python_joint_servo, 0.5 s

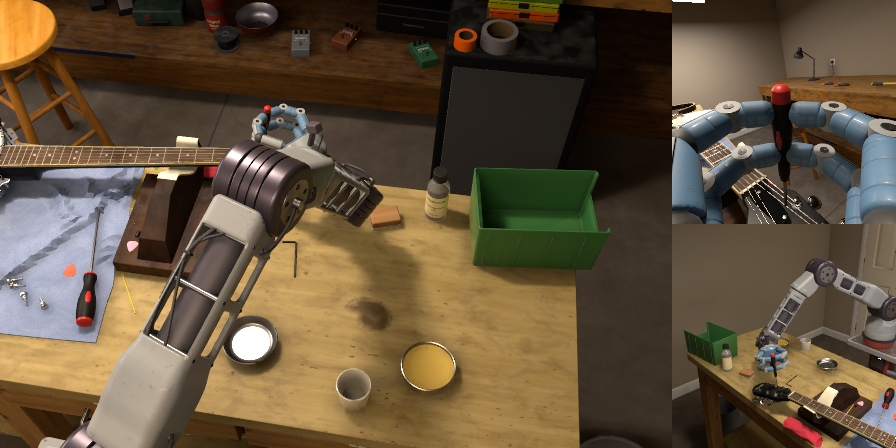R joints 19 57 88 -73 -89 132, 984 8 192, 54 83 15, 84 -52 -13, 10, tips 20 -14 129, 18 12 130, -18 9 131, -18 -11 131. Torso joints 466. Base. Camera 5 -371 1194, 60 15 -79, 21 -98 -2
arm.servo_j([0.325, 1.001, 1.530, -1.282, -1.550, 2.295])
arm.gripper.move(0.010)
arm.move_thumb(0.020, -0.014, 0.129)
arm.move_index(0.018, 0.012, 0.130)
arm.move_middle(-0.018, 0.009, 0.131)
arm.move_ring(-0.018, -0.011, 0.131)
torso.move(0.466)
base.move(0.000, 0.000, 0.000)

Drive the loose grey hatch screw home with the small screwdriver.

arm.servo_j([0.320, 1.299, 0.867, -1.568, -1.901, 2.612])
arm.gripper.move(0.000)
arm.move_thumb(0.019, 0.003, 0.117)
arm.move_index(0.019, -0.014, 0.109)
arm.move_middle(-0.017, -0.013, 0.115)
arm.move_ring(-0.017, 0.014, 0.112)
